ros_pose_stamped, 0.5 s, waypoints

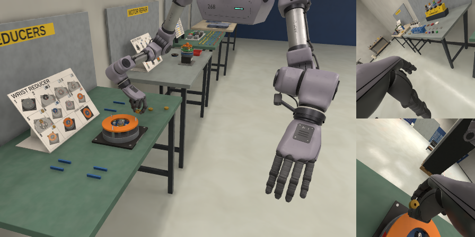R 263 -338 122, 0 0 -100, -34 94 0, 20, tips 15 28 124, 22 62 126, 5 63 125, -12 43 56, -28 39 51. L 593 425 300, 0 0 -100, -100 0 0, 96, tips 15 12 123, 26 -105 124, 5 -106 125, -16 -106 122, -40 -102 103. Base. Camera 1125 490 692, -73 -50 -46, -57 82 3
right_pose: {position: {x: 0.2630, y: -0.3377, z: 0.1223}, orientation: {x: -0.171, y: 0.985, z: -0.001, w: 0.001}}
right_gripper: {position: 0.0201}
right_thumb: {thumb_x: 0.0152, thumb_y: 0.0275, thumb_z: 0.1244}
right_index: {index_x: 0.0218, index_y: 0.0623, index_z: 0.1255}
right_middle: {middle_x: 0.0050, middle_y: 0.0628, middle_z: 0.1254}
right_ring: {ring_x: -0.0118, ring_y: 0.0426, ring_z: 0.0557}
right_little: {little_x: -0.0276, little_y: 0.0394, little_z: 0.0512}
left_pose: {position: {x: 0.5927, y: 0.4247, z: 0.3000}, orientation: {x: -0.707, y: 0.707, z: 0.000, w: 0.001}}
left_gripper: {position: 0.0960}
left_thumb: {thumb_x: 0.0150, thumb_y: 0.0120, thumb_z: 0.1231}
left_index: {index_x: 0.0259, index_y: -0.1054, index_z: 0.1244}
left_middle: {middle_x: 0.0050, middle_y: -0.1062, middle_z: 0.1253}
left_ring: {ring_x: -0.0161, ring_y: -0.1063, ring_z: 0.1217}
left_little: {little_x: -0.0397, little_y: -0.1020, little_z: 0.1032}
base: {forward: 0.0000, left: 0.0000, turn_left: 0.000}

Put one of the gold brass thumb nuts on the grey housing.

right_pose: {position: {x: 0.2924, y: -0.3316, z: 0.1179}, orientation: {x: -0.216, y: 0.976, z: -0.002, w: -0.002}}
right_gripper: {position: 0.0055}
right_thumb: {thumb_x: 0.0161, thumb_y: 0.0359, thumb_z: 0.1224}
right_index: {index_x: 0.0218, index_y: 0.0587, index_z: 0.1242}
right_middle: {middle_x: 0.0050, middle_y: 0.0588, middle_z: 0.1236}
right_ring: {ring_x: -0.0115, ring_y: 0.0418, ring_z: 0.0563}
right_little: {little_x: -0.0274, little_y: 0.0395, little_z: 0.0511}
left_pose: {position: {x: 0.5925, y: 0.4247, z: 0.2999}, orientation: {x: -0.707, y: 0.707, z: 0.000, w: 0.000}}
base: {forward: -0.0005, left: -0.0004, turn_left: -0.001}
